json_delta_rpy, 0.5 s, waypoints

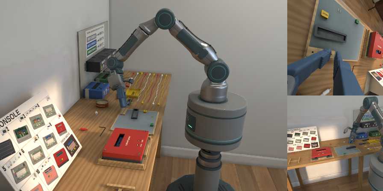R 558 -22 47, -12 56 -82, 38 79 48, 13. Base. Camera 791 1436 660, -22 -91 -35, -98 22 4

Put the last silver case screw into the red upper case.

{"arm": {"position": {"x": 3.4, "y": -0.2, "z": 0.6}, "rotation": {"roll": 11.6, "pitch": 14.6, "yaw": -27.6}}, "base": {"forward": 0.0, "left": -0.1, "turn_left": 0.0}}
